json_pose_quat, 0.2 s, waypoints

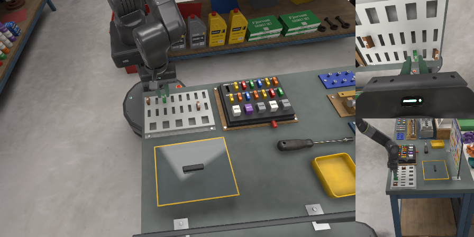R 487 74 55, 0 0 -100, -12 -99 0, 19. Base. Camera 926 81 588, -52 3 -86, 21 97 -9
{"arm": {"position": [0.487, 0.074, 0.055], "rotation": [0.000, 0.998, -0.060, 0.000], "gripper": 0.019}, "base": [0.000, 0.000, 0.000]}

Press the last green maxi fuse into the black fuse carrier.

{"arm": {"rotation": [0.000, 0.998, -0.059, -0.002]}, "base": [0.001, 0.001, 0.000]}
